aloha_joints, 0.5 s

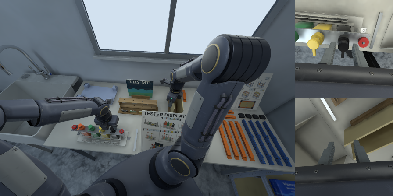R joints -22 17 -49 117 -8 44 -53, 354 -352 209, -2 0 -100, 55 -83 -1, 42. L joints -16 39 15 115 -39 45 30, 372 44 167, 0 0 -100, -50 -86 0, 36. Torso joints 591. Base. Head -25 52. Camera 40 -33 798, 56 -26 -79, -42 -91 0
[-0.278, 0.673, 0.256, 2.000, -0.681, 0.792, 0.526, 0.33, -0.388, 0.300, -0.860, 2.034, -0.144, 0.774, -0.923, 0.38, 0.591, 0.000, 0.000, 0.000, -0.435, 0.909]

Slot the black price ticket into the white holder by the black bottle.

[-0.079, 0.432, 0.259, 2.146, -0.630, 0.807, 0.291, 0.33, -0.514, 0.553, -0.641, 1.957, -0.261, 0.771, -1.068, 0.50, 0.591, 0.000, 0.000, 0.000, -0.433, 0.909]
